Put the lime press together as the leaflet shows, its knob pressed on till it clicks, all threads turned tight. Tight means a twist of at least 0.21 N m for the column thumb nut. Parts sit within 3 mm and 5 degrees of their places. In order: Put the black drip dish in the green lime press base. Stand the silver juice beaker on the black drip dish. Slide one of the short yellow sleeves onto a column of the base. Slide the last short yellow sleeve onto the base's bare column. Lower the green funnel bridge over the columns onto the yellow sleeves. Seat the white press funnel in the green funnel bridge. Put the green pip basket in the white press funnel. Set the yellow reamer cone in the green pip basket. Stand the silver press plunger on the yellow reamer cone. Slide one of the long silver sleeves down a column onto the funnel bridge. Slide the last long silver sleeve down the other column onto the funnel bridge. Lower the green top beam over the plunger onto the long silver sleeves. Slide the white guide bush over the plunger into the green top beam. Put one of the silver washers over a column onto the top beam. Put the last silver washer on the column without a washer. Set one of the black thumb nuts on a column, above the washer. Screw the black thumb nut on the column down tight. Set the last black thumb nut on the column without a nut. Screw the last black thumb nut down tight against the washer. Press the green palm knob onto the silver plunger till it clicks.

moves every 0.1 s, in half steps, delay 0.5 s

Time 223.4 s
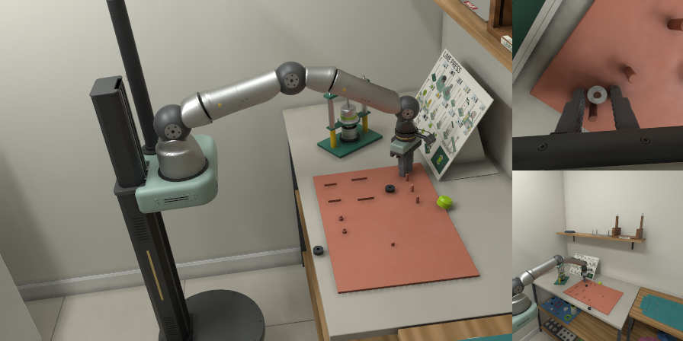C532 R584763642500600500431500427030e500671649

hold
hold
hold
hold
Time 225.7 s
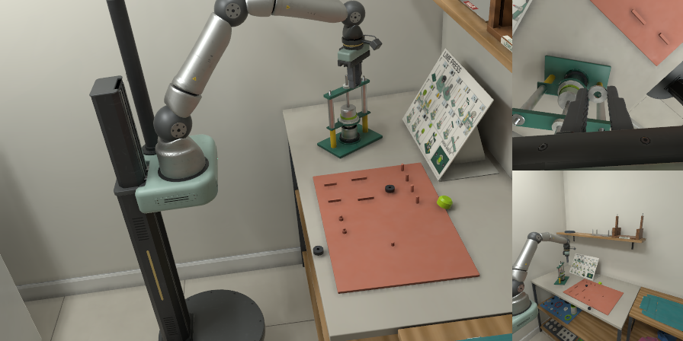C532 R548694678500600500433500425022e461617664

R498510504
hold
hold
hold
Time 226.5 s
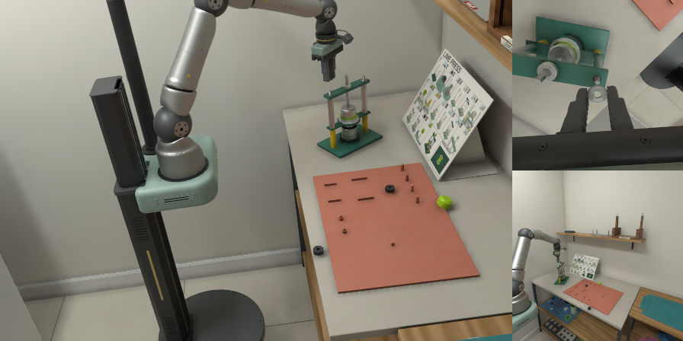C532 R532696693500600500434499425022e450611667

R498512502
R498512502
R498512502
R498510500
R500510500
R500510502
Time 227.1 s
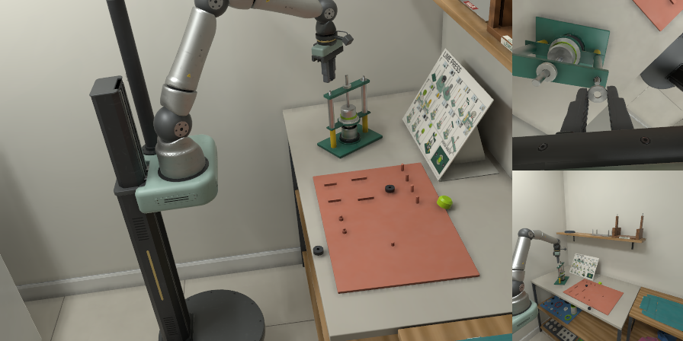C532 R532697693500600500434499425022e450611667

R500512502
R500512500
R500512500
R500510500
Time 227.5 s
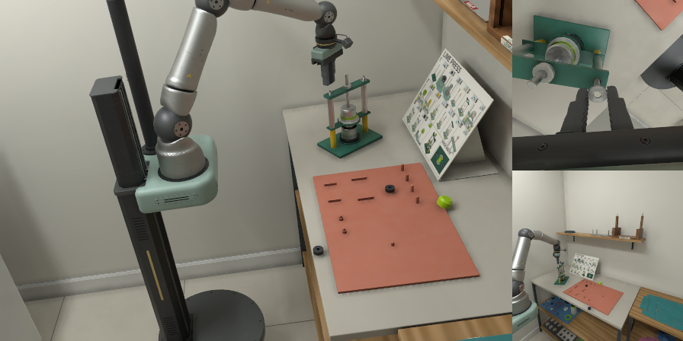C532 R532700693500600500434499425022e450611667

R500510500
R500510500
R500512500
R500512500
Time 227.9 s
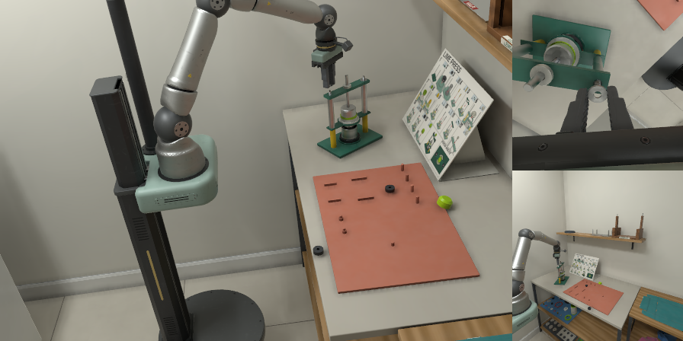C532 R532702693500600500434499425022e451612668

R500512500
R500510500
R500510500
R500512500
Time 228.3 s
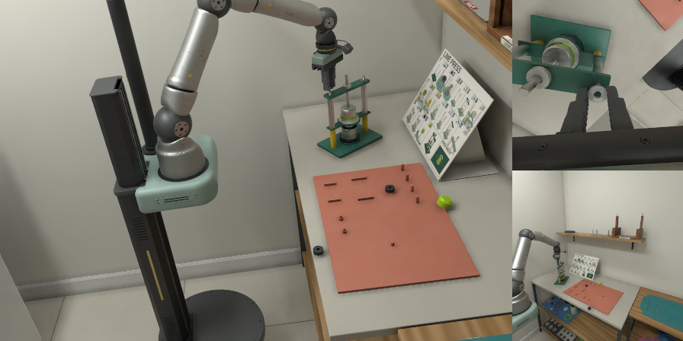C532 R532704693500600500434499425022e452612668

R500512500
R500508500
hold
hold
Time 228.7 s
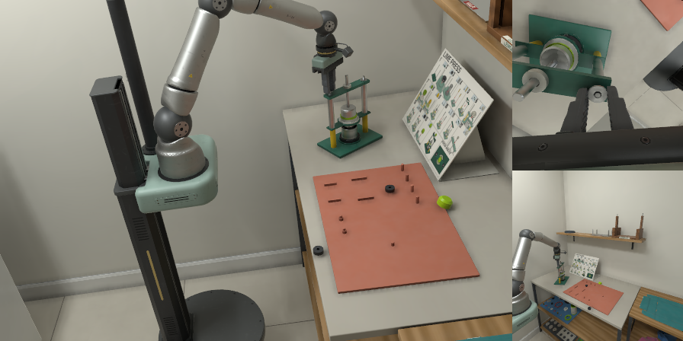C532 R532707693500600500434499425022e452613668

hold
R500500500500500500530
hold
hold
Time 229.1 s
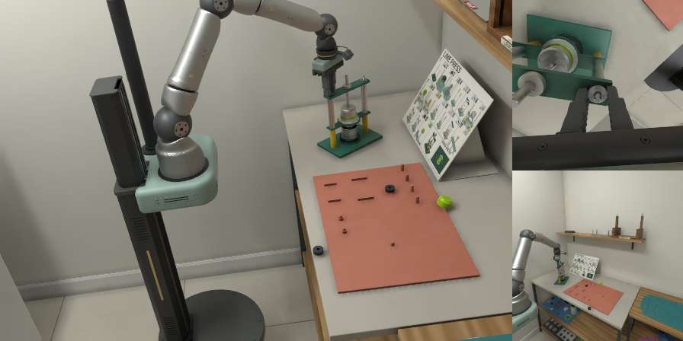C532 R532709693500600500434499425022e453614669

hold
R500486500
R500462498
R505452486500498500500
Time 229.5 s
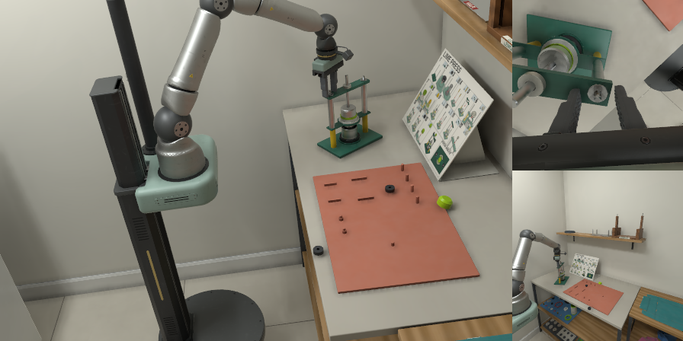C532 R532709693500600500434499425051e453614669

R516460465500496498500
R530478436500492496500
R540498409498488494500
R547524395497484492500e523506478
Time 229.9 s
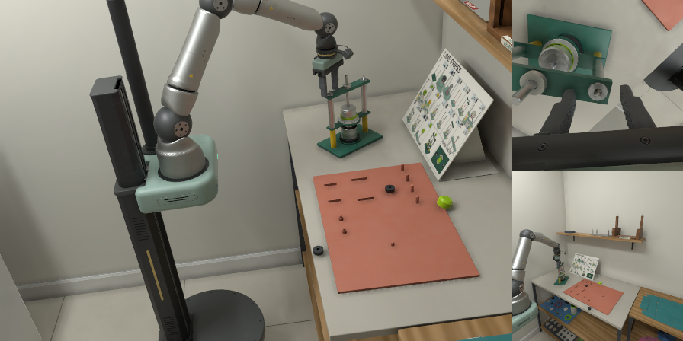C532 R532707693500600500434499425052e453613669

R549548394497480492500
R545564397495480490500
R543574401495478488500
R542578405495478488500
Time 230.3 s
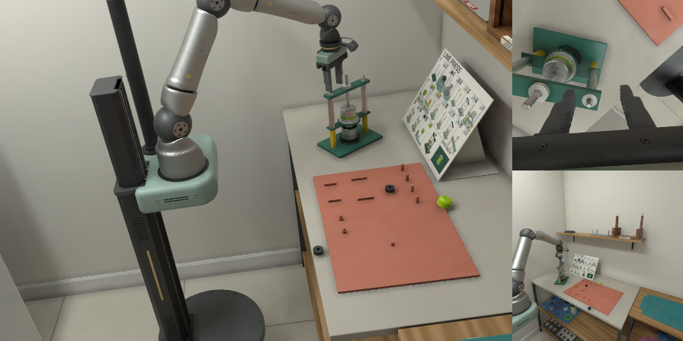C532 R536700683502600499438501422052e452611664

R542580407495478490500
R544582409493478490500
R544584411493480488500
R542584413495482490500
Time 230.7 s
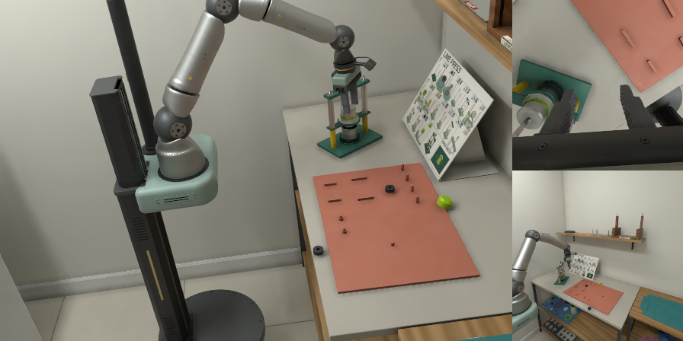C532 R547711660509600498450502413052e458614659

R540580415495484492500
R537570427495488492500
R527554448498492494500
R516532469498496496500
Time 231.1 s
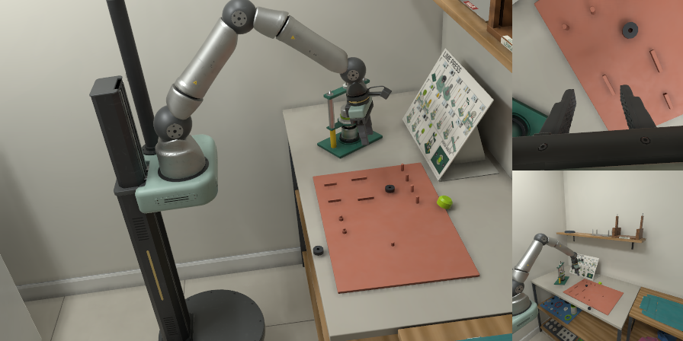C532 R556729639516599496466502406052e470620652

R507512487
hold
R500498500500500500500
hold
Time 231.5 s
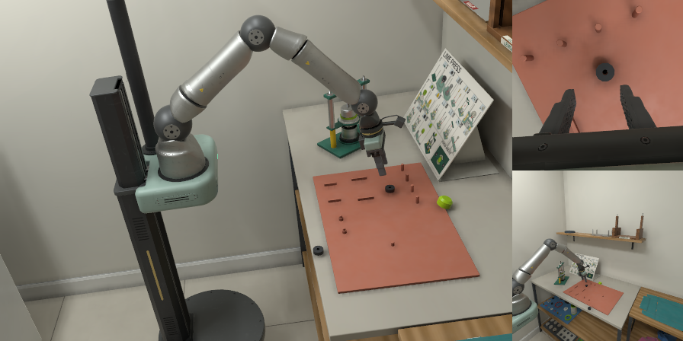C532 R564746622522597495476500403052e481631641

R500500500
R502514500
R508536499
R510548499502498500500
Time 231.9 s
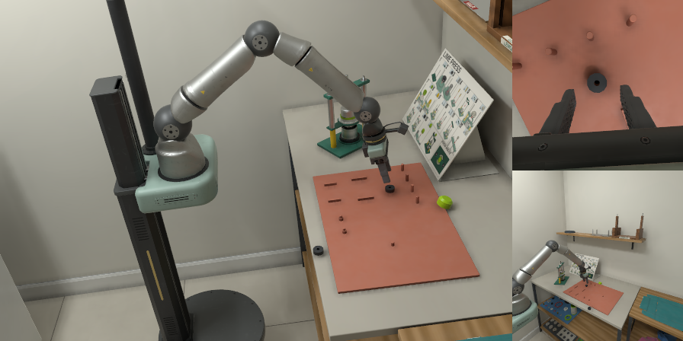C532 R566748619523597494477500403052e484634638

R506546500
R504536500
R504526502
R502516500
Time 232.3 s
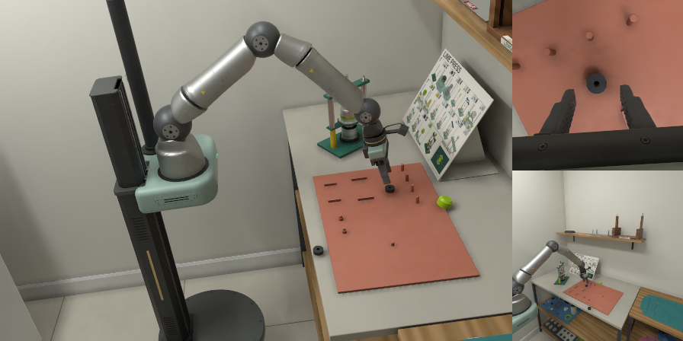C532 R566750619523597494477500403052e484635638

hold
hold
hold
R500500500500500500471
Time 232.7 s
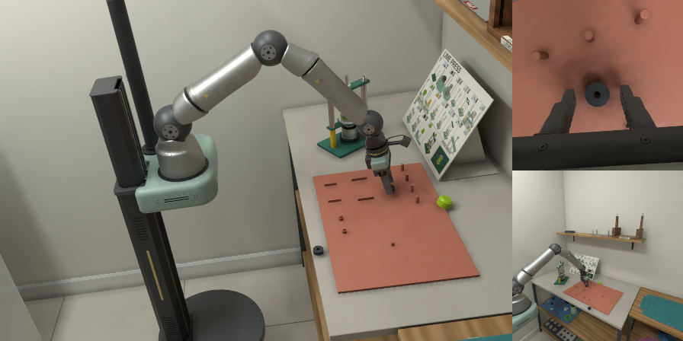C532 R568760619523597495478500402052e488641637

hold
hold
hold
R498484502
R498454504
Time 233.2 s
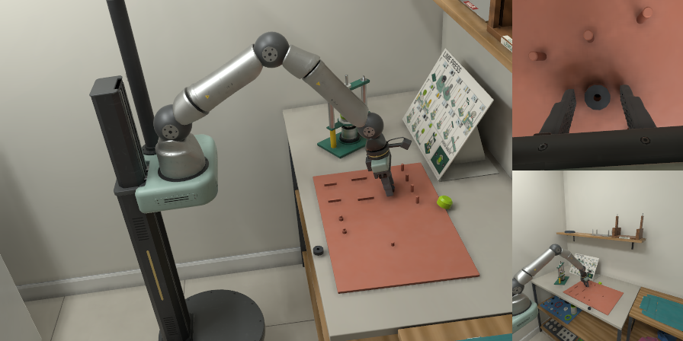C532 R568761619523597495478500402051e489642636

R498422522
R495402548
R495398573
R492404589
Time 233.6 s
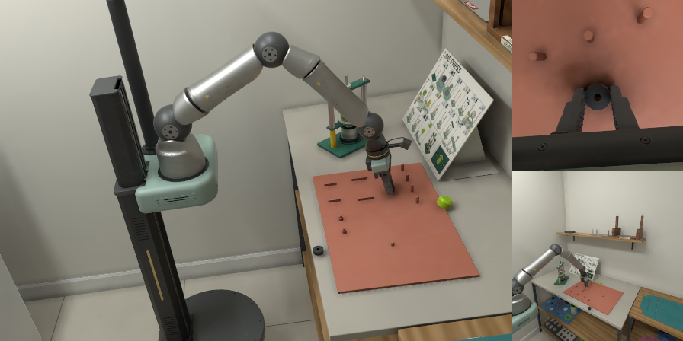C532 R568761619523597495478500402029e489642636

R491412597
R491414603
R495414603498498500500
R495416603
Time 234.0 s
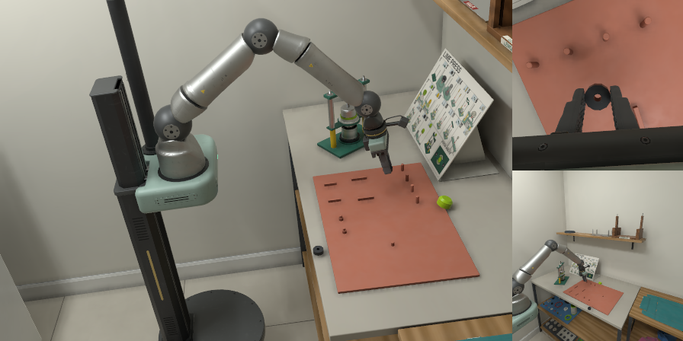C532 R567743627524597495478501402029e483633641

R497416604
R497416604
R499422608
R500428612
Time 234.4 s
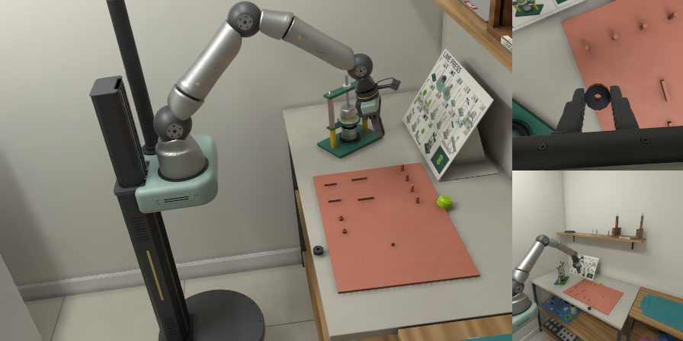C532 R565723648524597495478500402029e473624652

R498444618
R496460625
R498482622500498500500
R498506612
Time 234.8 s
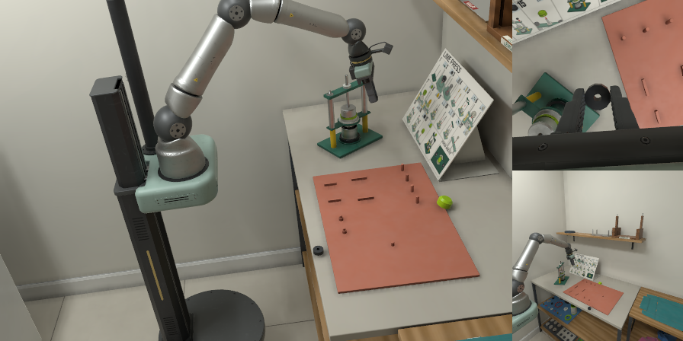C532 R564704671524597494479500402029e466620661

R500526586
R499538550
R499534520
hold
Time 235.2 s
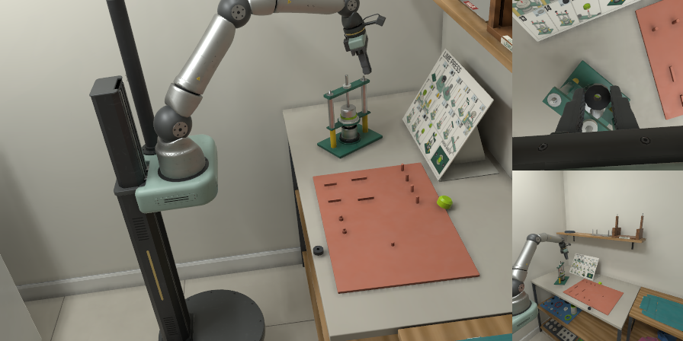C532 R564693698523597494479499402029e465622671

R500504500
hold
hold
hold
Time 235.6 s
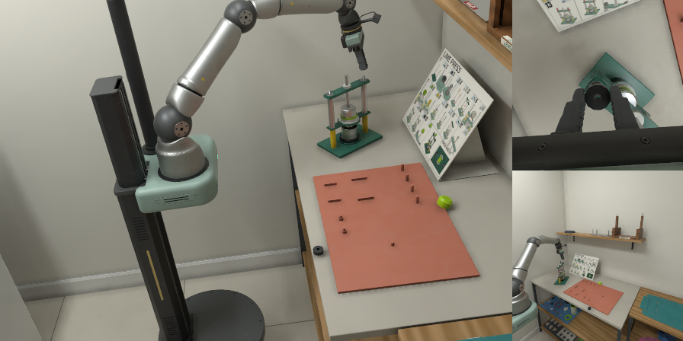C532 R564699713523597494480499402029e468630680

hold
R500504500
R500508500
R500510500
R500510500
R500510500502500500500
R500510500
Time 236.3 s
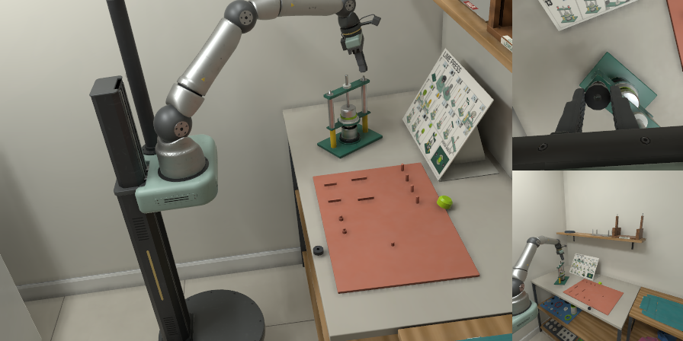C532 R564700714523597495480500402029e468630681

R500508498
R500510500
R500510500
R500510500
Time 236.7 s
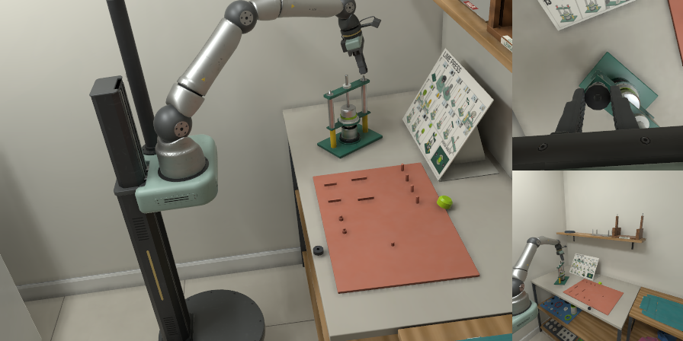C532 R564702714523597495480499402029e468631681

R500510500
R500510500
hold
hold
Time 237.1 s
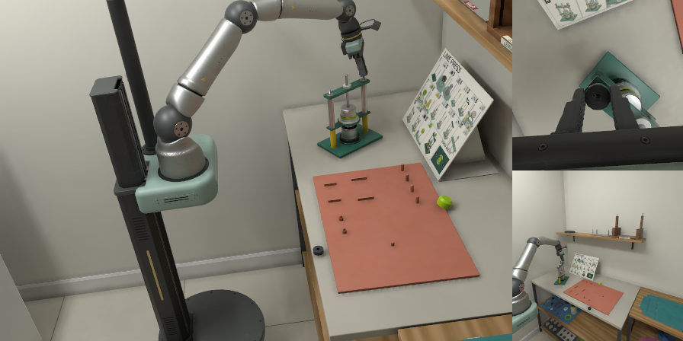C532 R564704714524597496480500402029e468631681

R500502500500500500517
hold
hold
hold
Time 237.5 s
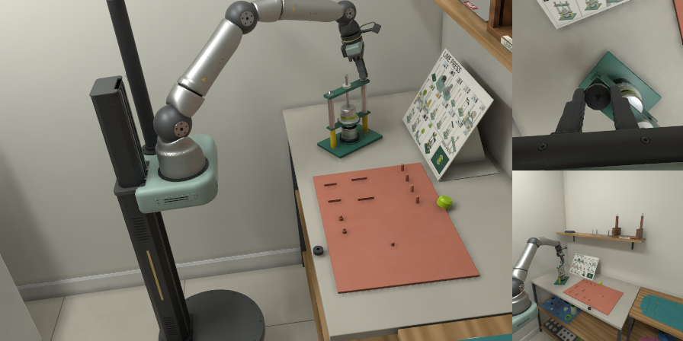C532 R564706714524597495480500402029e468631681

R500500500492482505500
R500500500483448511500
R500502500481424513500
R500502500489416513500
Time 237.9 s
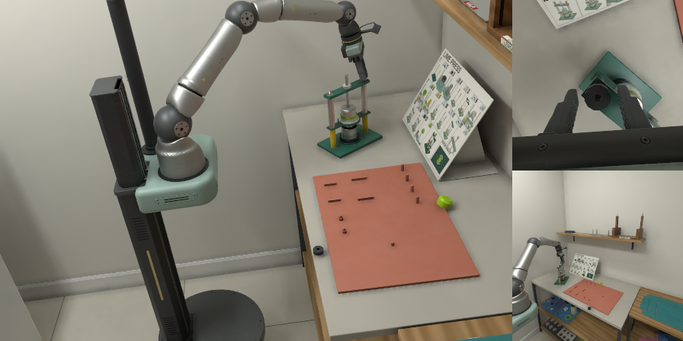C532 R564707714524597496480500402046e468631681

R498500500497410520500
R498502500500404532500
R500502500498402530500
R500502500497400516500
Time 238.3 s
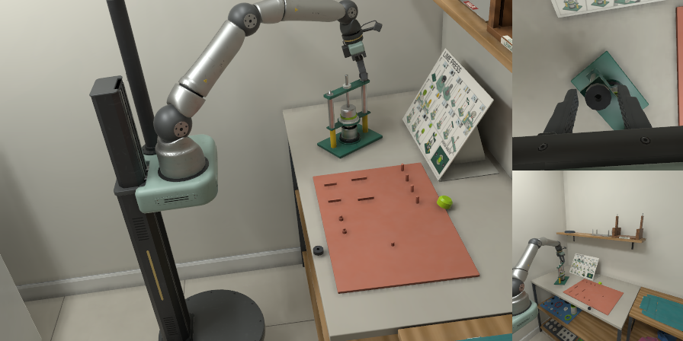C532 R564707714520598493506492401046e470633681

R498498500500398506500
R500500500500400502500
R502502500500400500500
R500500500500400500500
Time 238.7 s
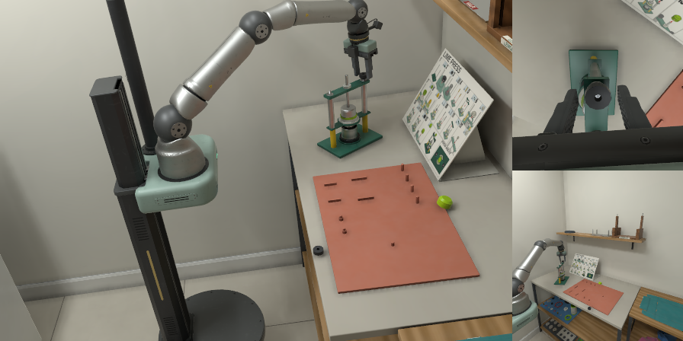C532 R563707714504600500570497428046e478638675

R500500500500400500500
R500500500500398500500
R500500500500398500500
R500500500500400500500
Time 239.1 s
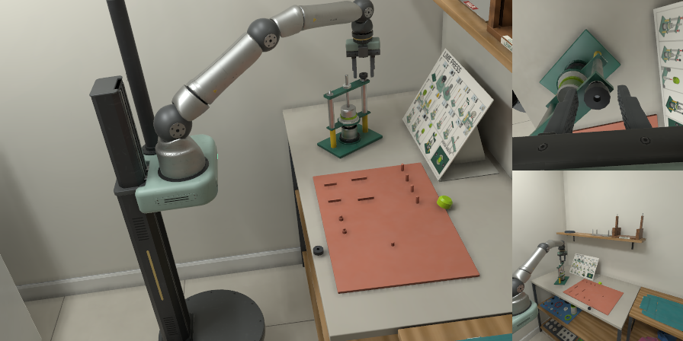C532 R563707714499600500600501497046e483644672

R500502500500400500500
R500500500502400500500
R498500500502422500500
R500500500500462500500
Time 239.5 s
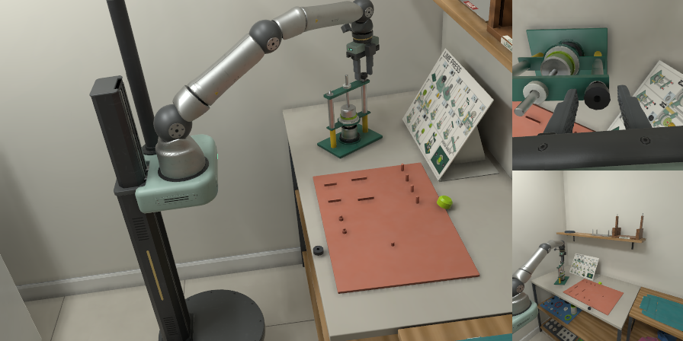C532 R563707714500600500574501568046e485644669

hold
hold
hold
R500500500500500500474
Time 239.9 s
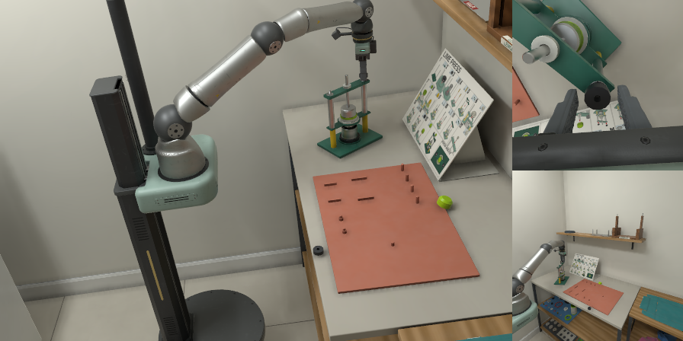C532 R563707714500600500508500600046e486645667

hold
hold
hold
R500500500500526500500
R500500500500572500500
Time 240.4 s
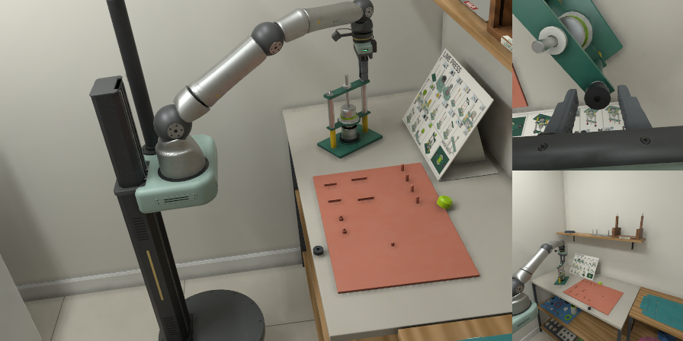C532 R563707714500600500499500600046e486645666

R500500500500604500500
R500500500500614500500
R500500502500614500500
R500500502500614500500
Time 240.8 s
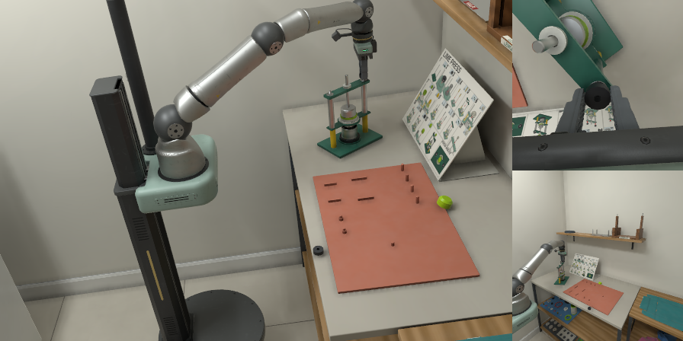C532 R563707714500600500499500600029e486645666

R500500502500614500500
R500500502500614500500
R500500502500614500500
R500500502500612500500
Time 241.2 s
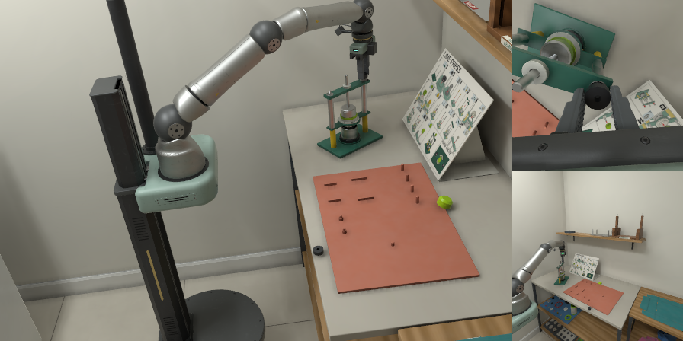C532 R563707714500600500563500578029e485644668

R500500502500614500500
R500500502500614500500
R500500502500614500500e489500521
R500500502500614500500
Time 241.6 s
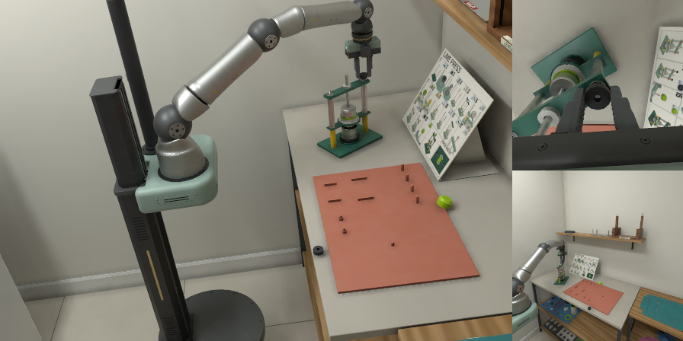C532 R563707714500600500600500502029e483643671

R500500502500614500500
R500500500500612500500
R500500500500612500500
R500500500500614500500
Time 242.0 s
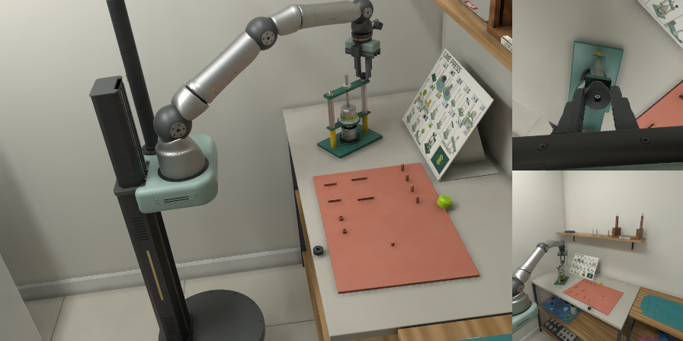C532 R563707714500600500567500425029e482643674

R500500500500614500500
R500500500500614500500
R500500500500614500500
R500500500500614500500
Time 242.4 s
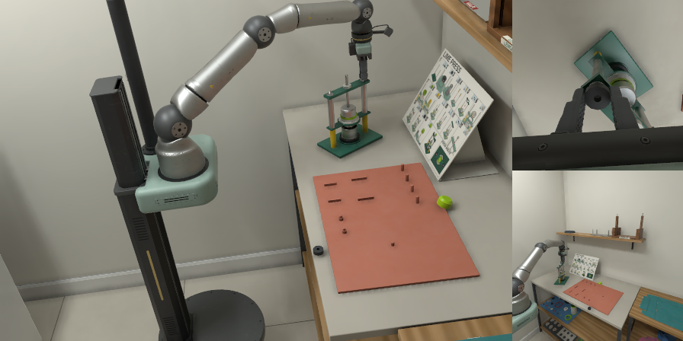C532 R563707714500600500486500401029e480643678

R500500500500614500500
R500500500500614500500
R500500500500614500500
R500500500500614500500
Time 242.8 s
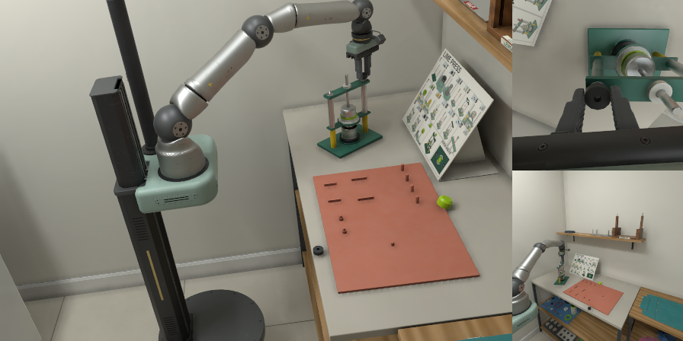C532 R563707714500600500416500446029e479644681

R500500500500588500500
R500500500500542500500
hold
hold
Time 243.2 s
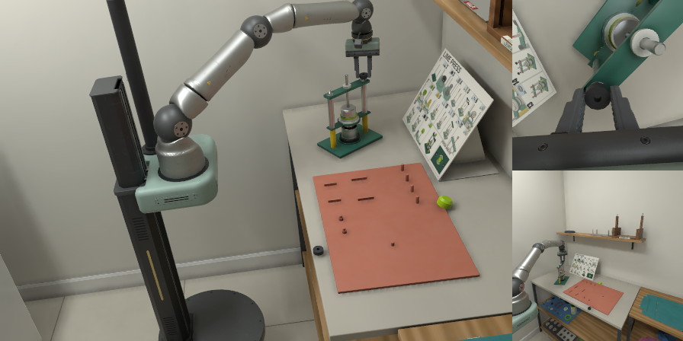C532 R563707714500600500405500530029e478645684

R500500500500472500511
R500500500500440500500
R500500500500414500500
R500500500500396500500
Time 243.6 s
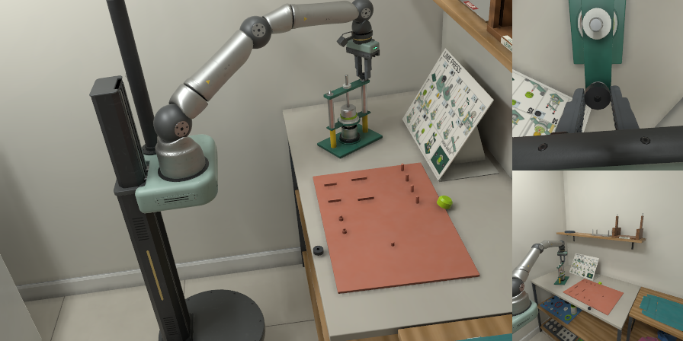C532 R563707714500600500439500580029e477646686

R500500500500390500500
R500500500500388500500
R500500498500386500500
R500500500500386500500
